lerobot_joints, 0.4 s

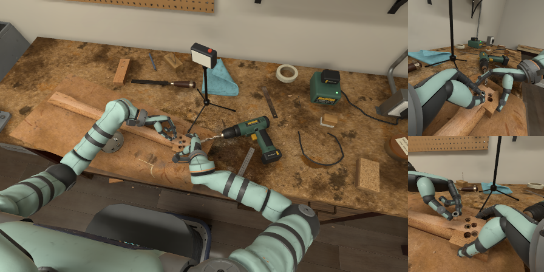R joints 37 45 -66 119 16 -61 139, 423 -39 26, 16 69 -71, 97 -23 1, 67, tips 13 -2 105, 18 78 106, 3 78 106. L joints 30 18 -22 90 100 -84 35, 430 1 64, -50 -60 -62, -78 62 3, 0, tips 12 -31 104, 13 -49 105, 5 -37 60. Torso joints 334. Base. Camera 119 -211 750, 44 12 -89, 20 -98 -4
{"right_j1.pos": 36.6, "right_j2.pos": 45.3, "right_j3.pos": -66.5, "right_j4.pos": 118.6, "right_j5.pos": 16.2, "right_j6.pos": -61.3, "right_j7.pos": 139.0, "right_grip.pos": 84, "right_thumb_x.pos": 12.6, "right_thumb_y.pos": -1.7, "right_thumb_z.pos": 104.7, "right_index_x.pos": 17.6, "right_index_y.pos": 78.3, "right_index_z.pos": 106.1, "right_middle_x.pos": 3.2, "right_middle_y.pos": 78.3, "right_middle_z.pos": 105.8, "left_j1.pos": 30.0, "left_j2.pos": 17.7, "left_j3.pos": -21.7, "left_j4.pos": 89.6, "left_j5.pos": 99.6, "left_j6.pos": -84.2, "left_j7.pos": 34.9, "left_grip.pos": 0, "left_thumb_x.pos": 12.3, "left_thumb_y.pos": -30.5, "left_thumb_z.pos": 104.2, "left_index_x.pos": 13.3, "left_index_y.pos": -48.5, "left_index_z.pos": 105.5, "left_middle_x.pos": 5.1, "left_middle_y.pos": -36.7, "left_middle_z.pos": 60.0, "t1.pos": 334.5, "forward.pos": 0.0, "left.pos": 0.0, "turn_left.pos": 0.0}

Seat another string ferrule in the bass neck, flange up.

{"right_j1.pos": 36.6, "right_j2.pos": 45.4, "right_j3.pos": -66.5, "right_j4.pos": 118.7, "right_j5.pos": 16.5, "right_j6.pos": -61.2, "right_j7.pos": 139.0, "right_grip.pos": 65, "right_thumb_x.pos": 14.9, "right_thumb_y.pos": 23.4, "right_thumb_z.pos": 104.7, "right_index_x.pos": 16.9, "right_index_y.pos": 58.6, "right_index_z.pos": 106.1, "right_middle_x.pos": 2.7, "right_middle_y.pos": 67.9, "right_middle_z.pos": 104.9, "left_j1.pos": 31.5, "left_j2.pos": 12.9, "left_j3.pos": -21.1, "left_j4.pos": 80.6, "left_j5.pos": 103.8, "left_j6.pos": -82.7, "left_j7.pos": 27.6, "left_grip.pos": 0, "left_thumb_x.pos": 12.3, "left_thumb_y.pos": -32.3, "left_thumb_z.pos": 103.6, "left_index_x.pos": 13.2, "left_index_y.pos": -47.0, "left_index_z.pos": 104.3, "left_middle_x.pos": 5.1, "left_middle_y.pos": -36.6, "left_middle_z.pos": 60.3, "t1.pos": 334.5, "forward.pos": 0.0, "left.pos": -0.1, "turn_left.pos": 0.0}
